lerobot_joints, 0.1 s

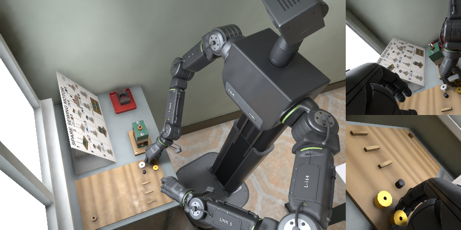R joints 8 33 -59 91 -13 -49 72, 391 -146 22, 0 0 -100, 100 2 0, 18, tips 12 23 104, 20 53 105, 5 55 105, -8 34 54, -18 33 49. L joints 92 42 -133 107 28 6 46, 443 63 256, 7 -28 -96, -24 92 -29, 19, tips 13 -23 105, 20 -55 106, 6 -55 105, -8 -34 55, -18 -33 50. Torso joints 940. Base. Camera 661 303 1220, -34 -44 -83, -85 52 8
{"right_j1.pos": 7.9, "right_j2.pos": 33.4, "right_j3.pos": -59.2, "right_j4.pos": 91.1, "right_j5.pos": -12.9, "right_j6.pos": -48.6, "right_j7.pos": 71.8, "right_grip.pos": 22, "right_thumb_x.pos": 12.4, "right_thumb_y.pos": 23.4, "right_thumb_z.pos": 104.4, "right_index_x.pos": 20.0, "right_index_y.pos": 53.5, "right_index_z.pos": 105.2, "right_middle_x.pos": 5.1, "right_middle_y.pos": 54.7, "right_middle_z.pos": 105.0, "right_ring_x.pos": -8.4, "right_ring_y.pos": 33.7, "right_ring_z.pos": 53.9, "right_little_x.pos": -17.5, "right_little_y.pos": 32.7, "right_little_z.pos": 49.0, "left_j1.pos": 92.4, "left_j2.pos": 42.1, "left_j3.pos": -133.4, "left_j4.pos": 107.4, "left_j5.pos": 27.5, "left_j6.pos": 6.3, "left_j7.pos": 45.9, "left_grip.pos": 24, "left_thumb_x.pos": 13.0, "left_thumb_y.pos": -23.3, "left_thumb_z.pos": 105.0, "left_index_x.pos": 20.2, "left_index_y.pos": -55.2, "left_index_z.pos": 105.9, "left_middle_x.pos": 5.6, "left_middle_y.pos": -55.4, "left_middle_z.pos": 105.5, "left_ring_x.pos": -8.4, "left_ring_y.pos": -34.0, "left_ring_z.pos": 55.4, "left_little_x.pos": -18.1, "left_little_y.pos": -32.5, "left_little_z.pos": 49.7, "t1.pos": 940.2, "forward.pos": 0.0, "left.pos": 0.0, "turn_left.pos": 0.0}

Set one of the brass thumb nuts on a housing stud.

{"right_j1.pos": 7.9, "right_j2.pos": 35.2, "right_j3.pos": -58.8, "right_j4.pos": 95.7, "right_j5.pos": -11.2, "right_j6.pos": -51.6, "right_j7.pos": 70.6, "right_grip.pos": 4, "right_thumb_x.pos": 13.6, "right_thumb_y.pos": 35.2, "right_thumb_z.pos": 101.4, "right_index_x.pos": 18.9, "right_index_y.pos": 46.8, "right_index_z.pos": 103.3, "right_middle_x.pos": 5.1, "right_middle_y.pos": 48.8, "right_middle_z.pos": 103.1, "right_ring_x.pos": -8.5, "right_ring_y.pos": 33.7, "right_ring_z.pos": 52.6, "right_little_x.pos": -16.5, "right_little_y.pos": 32.7, "right_little_z.pos": 47.0, "left_j1.pos": 92.4, "left_j2.pos": 42.1, "left_j3.pos": -133.3, "left_j4.pos": 107.5, "left_j5.pos": 27.5, "left_j6.pos": 6.2, "left_j7.pos": 45.8, "left_grip.pos": 25, "left_thumb_x.pos": 13.1, "left_thumb_y.pos": -22.7, "left_thumb_z.pos": 105.0, "left_index_x.pos": 20.2, "left_index_y.pos": -55.1, "left_index_z.pos": 105.9, "left_middle_x.pos": 5.6, "left_middle_y.pos": -55.5, "left_middle_z.pos": 105.4, "left_ring_x.pos": -8.5, "left_ring_y.pos": -34.0, "left_ring_z.pos": 55.4, "left_little_x.pos": -17.9, "left_little_y.pos": -32.5, "left_little_z.pos": 49.7, "t1.pos": 940.3, "forward.pos": 0.0, "left.pos": 0.0, "turn_left.pos": 0.0}
